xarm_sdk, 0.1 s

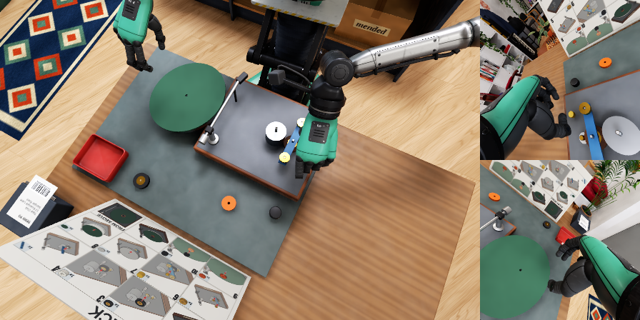R 442 -230 1050, 0 0 -100, 100 -8 0, 50, tips 15 14 124, 24 79 125, 6 79 125, -10 40 66, -22 39 60. L 528 179 974, 6 0 -100, -98 -19 -5, 18, tips 17 -24 106, 17 -69 107, 6 -43 74, -10 -40 66, -21 -39 60. Base. Camera 745 163 1588, -25 -18 -95, -40 92 -6
right.set_servo_cartesian([441.7, -230.3, 1049.7, 179.8, 0.2, 85.4])
right.set_gripper_position(441)
right.move_thumb(15.3, 14.5, 124.4)
right.move_index(23.8, 79.3, 125.1)
right.move_middle(6.1, 79.2, 125.4)
right.move_ring(-9.7, 40.2, 66.0)
right.move_little(-21.5, 39.3, 59.8)
left.set_servo_cartesian([528.2, 179.3, 973.5, -176.8, -0.7, -78.9])
left.set_gripper_position(157)
left.move_thumb(17.2, -23.6, 106.0)
left.move_index(17.1, -69.4, 107.4)
left.move_middle(6.1, -43.3, 73.8)
left.move_ring(-10.0, -40.1, 65.7)
left.move_little(-21.1, -38.7, 59.8)
base.move(0.0, 0.0, 0.0)

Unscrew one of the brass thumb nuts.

right.set_servo_cartesian([441.6, -230.6, 1049.7, 179.8, 0.2, 85.4])
right.set_gripper_position(442)
right.move_thumb(15.4, 14.1, 124.4)
right.move_index(23.8, 79.5, 125.1)
right.move_middle(6.1, 79.4, 125.4)
right.move_ring(-9.8, 40.2, 66.1)
right.move_little(-21.3, 39.3, 59.9)
left.set_servo_cartesian([527.3, 166.3, 989.8, -178.2, -0.6, -96.4])
left.set_gripper_position(153)
left.move_thumb(17.0, -24.5, 106.6)
left.move_index(17.3, -69.8, 107.4)
left.move_middle(6.1, -43.3, 74.0)
left.move_ring(-10.0, -40.2, 65.5)
left.move_little(-20.8, -38.7, 59.8)
